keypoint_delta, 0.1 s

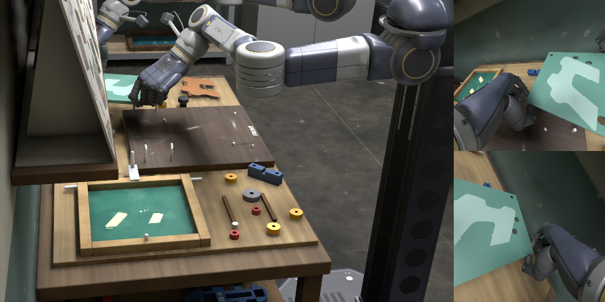R -315 636 1611, -9 99 7, -71 -1 -71, 9, tips 16 30 106, 18 63 108, 6 45 63, -10 42 56, -22 42 51. L -153 637 1459, -21 96 19, 70 1 71, 12, tips 15 -28 106, 17 -66 108, 6 -45 63, -10 -43 56, -22 -42 51. Base. Camera 727, 2 46 89, 100 -5 0

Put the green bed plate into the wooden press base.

R503498496495501493507501505t502504498i501492496m500500500r500500500l501500500 L500498503491500492507500509t503493498i501507497m500500500r500500500l501501501 B500533501
